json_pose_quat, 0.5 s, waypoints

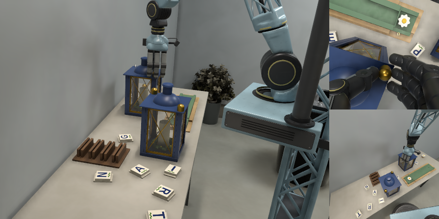R 610 -52 235, 0 0 -100, -56 83 0, 21, tips 0 -21 175, 30 18 176, 0 23 178, -30 17 176. Camera -131 1209 651, 44 -81 -38, -87 -50 7
{"arm": {"position": [0.610, -0.052, 0.235], "rotation": [0.002, 0.294, -0.956, 0.001], "gripper": 0.021, "thumb": [0.000, -0.021, 0.175], "index": [0.030, 0.018, 0.176], "middle": [0.000, 0.023, 0.178], "ring": [-0.030, 0.017, 0.176]}}

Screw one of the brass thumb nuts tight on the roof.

{"arm": {"position": [0.610, -0.052, 0.236], "rotation": [0.002, 0.002, -1.000, -0.001], "gripper": 0.007, "thumb": [0.000, -0.020, 0.175], "index": [0.030, 0.020, 0.177], "middle": [0.000, 0.018, 0.177], "ring": [-0.030, 0.020, 0.177]}}
